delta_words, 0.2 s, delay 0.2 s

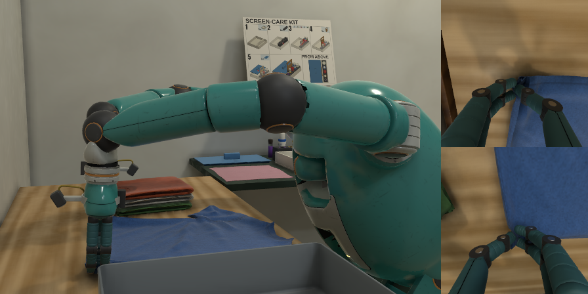R -280 325 1100, -6 100 -2, 24 -1 -97, 0, tips 0 -5 146, 12 8 147, -12 7 147. L -217 326 827, -7 100 -2, -24 1 97, 0, tips 0 8 146, 12 -5 148, -12 -5 147. Base. Camera 357, 0 14 99, 100 0 0

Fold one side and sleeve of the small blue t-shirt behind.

R right 0t500518490i500485493m500487494 L right 1 down 10 near 3t500490494i500508495m500505496 B500500500
